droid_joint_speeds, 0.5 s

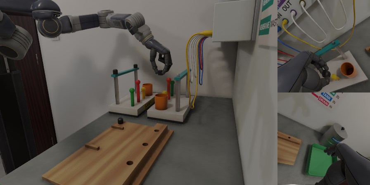R joints -47 79 45 93 -56 -103 -25, 543 -104 339, 0 0 -100, 100 0 0, 96, tips 15 -12 123, 21 106 124, 4 106 125, -13 107 122, -28 104 102. L joints 74 98 -100 84 73 -53 46, 541 480 192, -1 0 -100, -89 -45 0, 14, tips 15 -33 124, 24 -62 125, 6 -61 125, -10 -43 56, -22 -42 51. Torso joints 625. Base. Camera 1027 -134 312, -69 68 -27, 71 71 -4

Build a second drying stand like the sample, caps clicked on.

[0.00, 0.01, 0.00, -0.01, 0.00, 0.00, 0.00, 0.00, 0.000, 0.000, 0.000, 0.000, 0.000, 0.000, 0.000, 0.000, 0.000, 0.000, 0.000, 0.000, 0.000, 0.000, 0.000, 0.00, 0.01, 0.19, -0.75, 0.48, -0.08, -0.88, 1.00, 0.000, 0.000, 0.000, 0.000, 0.000, 0.000, 0.000, 0.000, 0.000, 0.000, 0.000, 0.000, 0.000, 0.000, 0.000, -0.003, 0.000, 0.000, 0.000]
